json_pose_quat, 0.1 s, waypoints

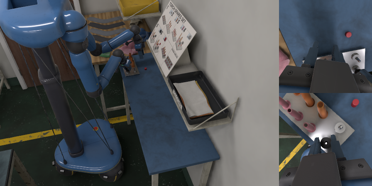R 423 110 57, 36 36 -86, 71 -71 0, 29. L 570 193 80, 17 -9 -98, -49 -87 0, 37. Base. Camera 18 -1366 1196, 23 70 -68, 94 -35 -4
{"right": {"position": [0.423, 0.110, 0.057], "rotation": [0.101, -0.892, -0.370, -0.242], "gripper": 0.029}, "left": {"position": [0.570, 0.193, 0.080], "rotation": [0.023, 0.963, -0.251, 0.093], "gripper": 0.037}, "base": [0.000, 0.000, 0.000]}

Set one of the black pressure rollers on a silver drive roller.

{"right": {"position": [0.423, 0.110, 0.049], "rotation": [0.100, -0.892, -0.369, -0.243], "gripper": 0.024}, "left": {"position": [0.569, 0.192, 0.081]}}
